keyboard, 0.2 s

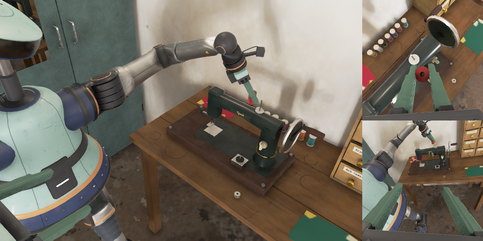R -190 409 313, 42 43 80, 76 32 -57, 80. L 247 596 859, 50 86 3, 6 -1 -100, 22. Camera 928, 0 63 78, 100 0 0

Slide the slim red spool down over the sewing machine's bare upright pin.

L> d4 r6 w19 q1 x22
